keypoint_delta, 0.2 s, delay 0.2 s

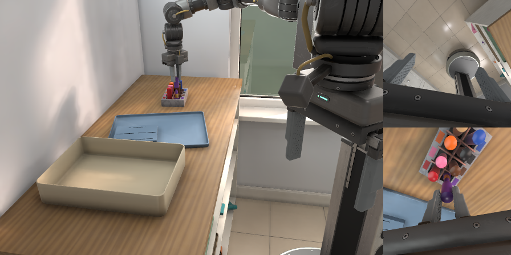R -85 530 1512, 0 100 0, 78 0 62, 21. L 161 259 370, 0 100 0, -43 0 90, 110. Base. Camera 1519, -1 46 89, 100 3 0

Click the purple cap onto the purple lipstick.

R499533501515500512483500487 L500500500 B500500500
